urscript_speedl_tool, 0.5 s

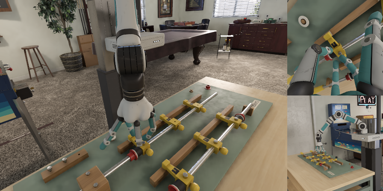R -38 356 387, 0 100 0, 67 0 -74, 29, tips 0 -24 146, 109 -36 132, 13 15 146, -13 21 147, -108 -35 134. Base. Camera 452, -3 47 88, 100 6 0

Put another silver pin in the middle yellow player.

speedl(in_tool([-0.158, -0.101, 0.002, 0.00, 0.00, 0.00]), a=5)
rq_move(215)
set_thumb([0.000, 0.004, 0.001])
set_index([0.003, 0.000, -0.002])
set_middle([-0.003, 0.000, 0.001])
set_ring([0.004, -0.009, 0.000])
set_little([-0.001, 0.000, 0.001])
set_base([0.000, 0.000, 0.000])
